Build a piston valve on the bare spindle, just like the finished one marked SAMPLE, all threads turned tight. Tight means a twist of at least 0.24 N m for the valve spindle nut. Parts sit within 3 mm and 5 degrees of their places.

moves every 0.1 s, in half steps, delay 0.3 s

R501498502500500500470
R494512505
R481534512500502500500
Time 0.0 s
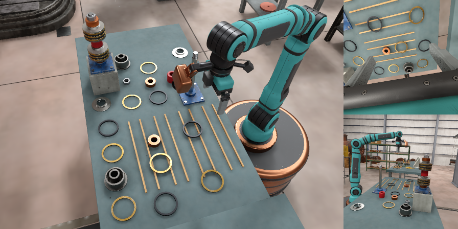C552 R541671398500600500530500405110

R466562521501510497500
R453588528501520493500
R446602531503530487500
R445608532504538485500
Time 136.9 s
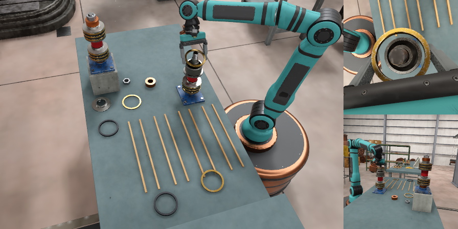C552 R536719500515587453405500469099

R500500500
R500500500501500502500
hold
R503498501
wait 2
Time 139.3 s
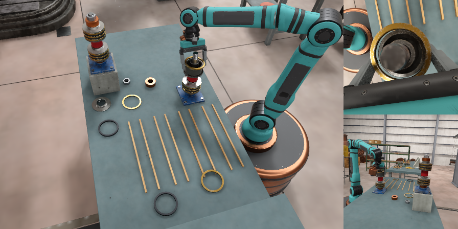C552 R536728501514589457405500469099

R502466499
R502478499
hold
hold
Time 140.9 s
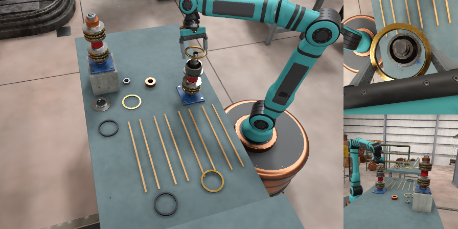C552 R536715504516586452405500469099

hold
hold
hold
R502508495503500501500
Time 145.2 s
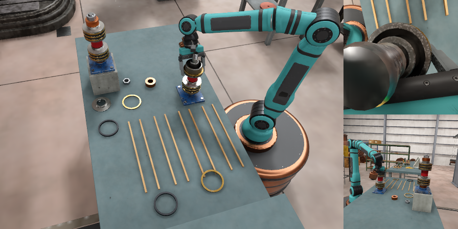C552 R536738501514590458405500470099

hold
R503498501500500500511
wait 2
R502498499
R502496499
R499480507501500502500
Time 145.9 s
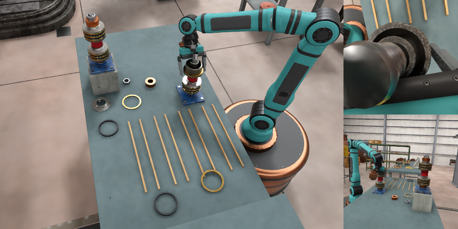C552 R536738501514590458405500470110

R494456519
R491424527
R488398526
R492394488500498500500
R499404440498494501500
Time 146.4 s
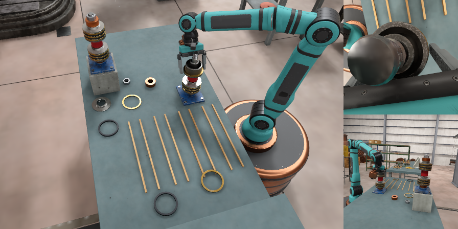C552 R535734502513590458405500470110

R507422394498488501500
R513434369498484501500
R514444359497478499500
R514450354497474499500
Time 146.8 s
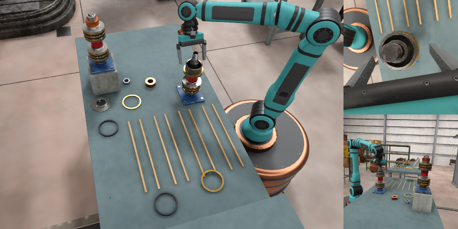C552 R533719500514590458405500468110

R512456353497470499500
R511460352497466499500
R508464351497466499500
R505468350496466497500
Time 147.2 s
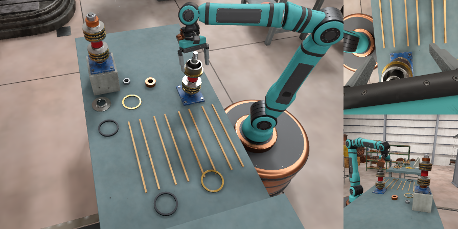C552 R535710478519590460410500457110

R501474350495466498500
R497478350495464498500
R492484350496464500500
R488490350497466499500
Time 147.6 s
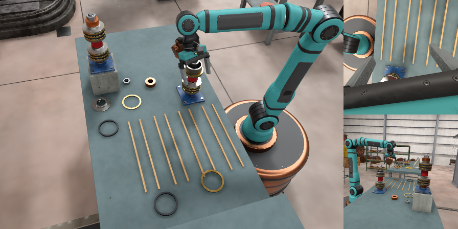C552 R535705455527590464419500441110

R484494352497466499500
R481500351496466497500
R479514354496466497500
R475530356496466497500
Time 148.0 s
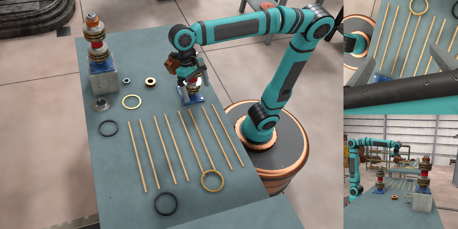C552 R533703431533589469432500426110

R472548364496466497500
R470564372496466497500
R467580380497464499500
R466590387497466499500
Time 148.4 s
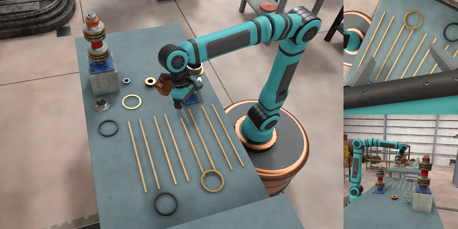C552 R529705409540588476447500415110

R467598394499466498500
R467602398499466498500
R468606404499466498500
R465608408499466498500
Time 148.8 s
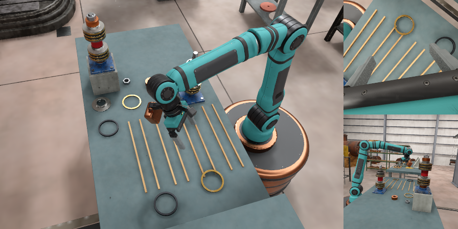C552 R524718389545588483465500406110

R464610411499466498500
R463612413499468498500
R464612415497472499500
R466612419497476499500
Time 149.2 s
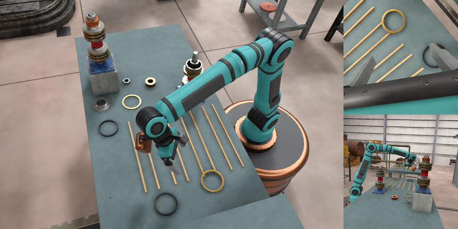C552 R518735374548587492484500401110

R470604426498482501500
R471594434500488500500
R475584441500492500500
R478574446
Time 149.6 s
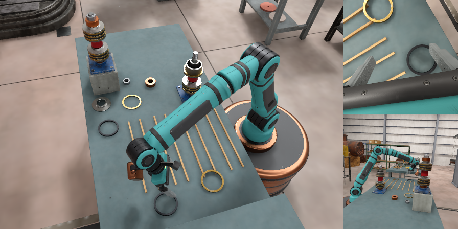C552 R512753360550587500500500400110

R483554462
hold
hold
hold
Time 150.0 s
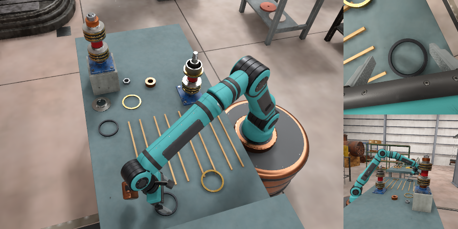C552 R507767350550587502504500400110

hold
hold
R501498502
R500498504
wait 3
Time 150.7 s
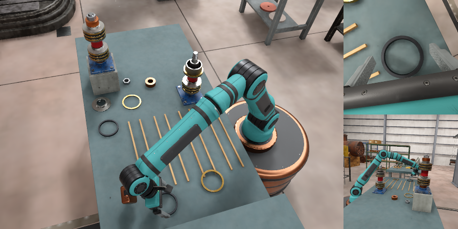C552 R507769349550587502504500400110

R501504502500498500500
R500512504
R500520504
R500522504
R501522502
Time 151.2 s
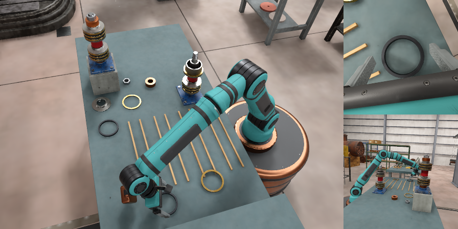C552 R506769349550587502504500400110

R501520502
R501514502
hold
hold
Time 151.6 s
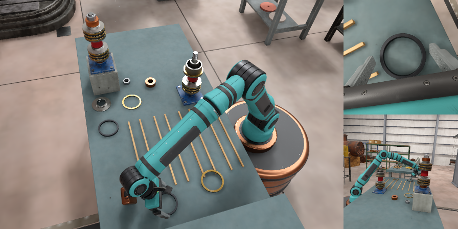C552 R506773349550587502505500400110

hold
R501498502
hold
R501498502500500500472
hold
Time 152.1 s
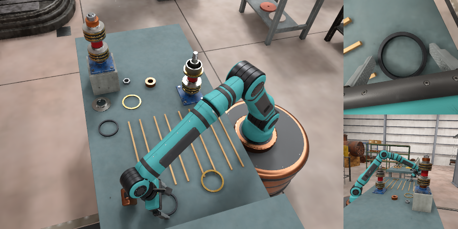C552 R506775349550587503505500400110

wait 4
R502482504
R502456508
R506424521498496501500
R509396540498492505500
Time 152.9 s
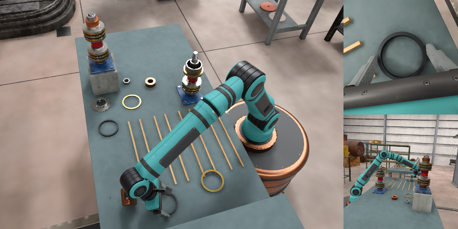C552 R506775349550587503505500400098

R511378557497484508500
R512370572498476514500
R512372577497468517500
R511380580497462521500
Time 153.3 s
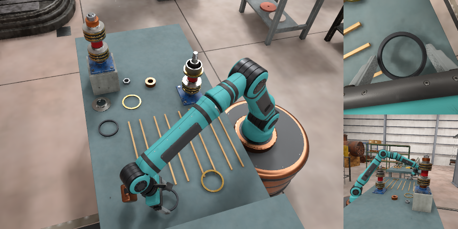C552 R507767351549587503507500400098

R510386578496456522500
R509392576494454523500
R511396575491454522500
R512398577490454521500
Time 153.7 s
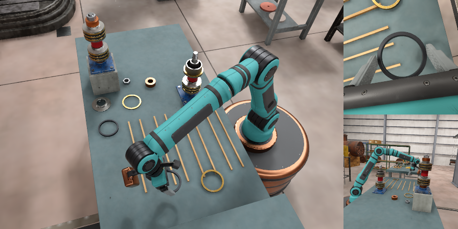C552 R509747363540591508522499402098

R513400581489452519500
R512400583490452516500
R513400585489450514500
R515400589490450512500
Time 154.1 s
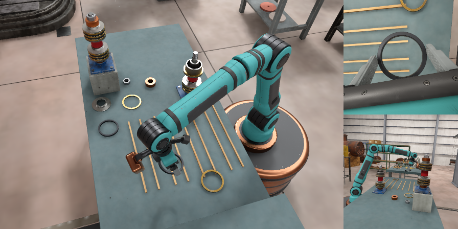C552 R510731374526596513546499411098

R518404594492450511500
R519408600493450508500
R522414607494450505500
R523420614495450503500
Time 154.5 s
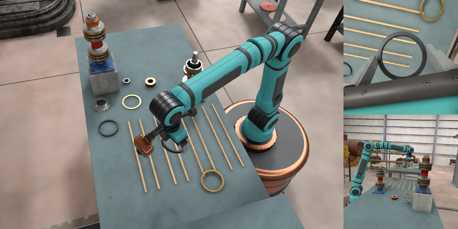C552 R512715387514598512568499427098

R525430622498450501500
R525442626502448499500
R527456630506448499500
R529470633508448498500
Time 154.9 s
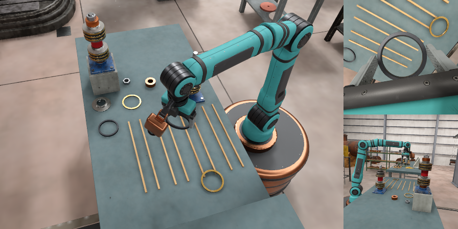C552 R515702404507599511586500448098

R529480635513450498500
R529488635514450497500
R527492634517452498500
R526494632520452499500
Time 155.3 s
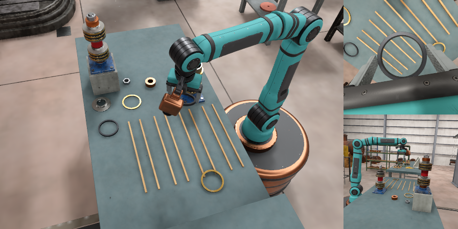C552 R519694424504599514597500475098

R525496631521452503500
R524496629522452504500
R524496629523454506500
R523498627525454505500
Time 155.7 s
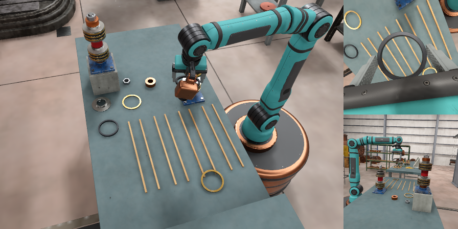C552 R524693445500597523600500502098

R523500631524456508500
R523504636525458510500
R527510643521462510500
R528516645518468509500
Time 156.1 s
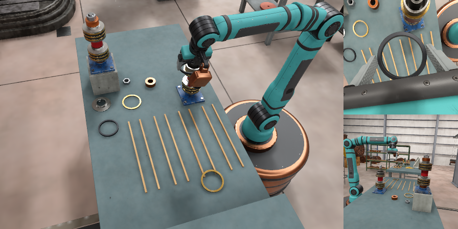C552 R528693465490594533596500528098

R526536632513476507500
R522564607510486506500
R517588574
R510602542504498503500
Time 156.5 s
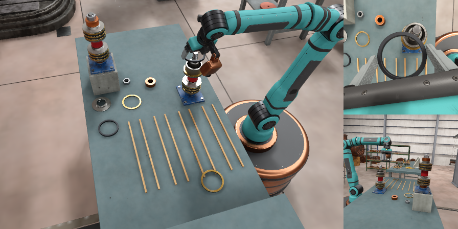C552 R532694487478589540587500549098

R506598517
R503586505
R503562501
hold
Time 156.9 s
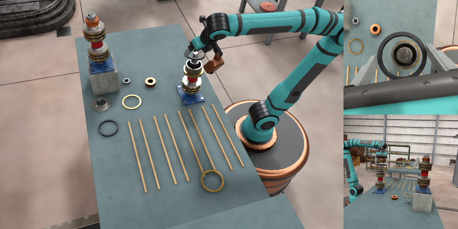C552 R534706502473587542584500554098

hold
R502502499
hold
hold
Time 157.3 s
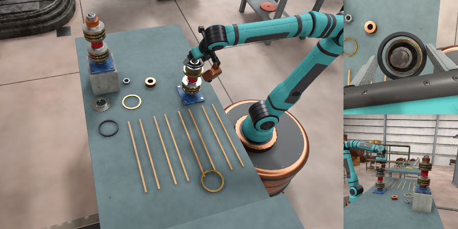C552 R535718502473586543584500554098

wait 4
R504504498
R506512499498500501500
R504522500
R504528500
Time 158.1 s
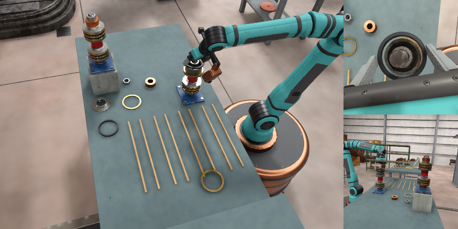C552 R535719502473587542584500554098

R503534501
R502536499
R503534501
R503530501
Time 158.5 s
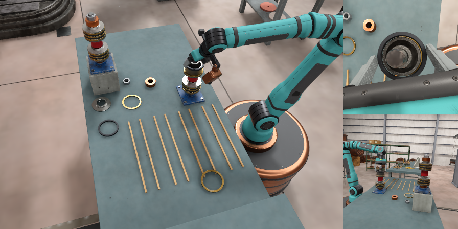C552 R535722502473587542584500554098

R503520501
hold
hold
hold
